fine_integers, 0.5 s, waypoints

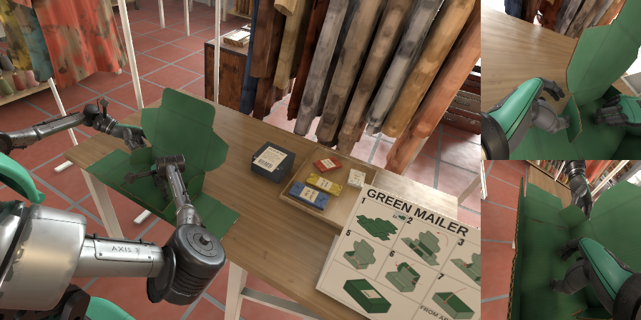R 466 -48 17, 0 0 -100, 56 83 0, 51, tips 15 14 124, 24 82 125, 6 77 125, -10 40 65, -21 39 58. L 555 105 47, -31 -83 -46, -95 25 19, 42, tips 14 -21 124, 24 -77 125, 6 -78 125, -10 -40 65, -21 -39 59. Base. Camera 26 -529 714, 68 32 -66, 49 -87 7
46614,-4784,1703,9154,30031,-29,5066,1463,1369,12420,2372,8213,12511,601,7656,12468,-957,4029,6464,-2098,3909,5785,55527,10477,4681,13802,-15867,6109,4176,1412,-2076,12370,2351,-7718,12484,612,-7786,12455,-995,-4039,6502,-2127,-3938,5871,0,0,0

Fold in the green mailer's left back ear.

46418,-5088,305,9173,30066,-181,3279,1476,1884,12376,2366,7879,12494,600,7753,12455,-945,4112,5893,-2051,4014,5426,54670,8494,4190,14258,-14991,5431,2598,1544,-3224,12269,2326,-7002,12446,616,-7060,12393,-990,-4026,6340,-2149,-3927,5700,-5,-5,-2
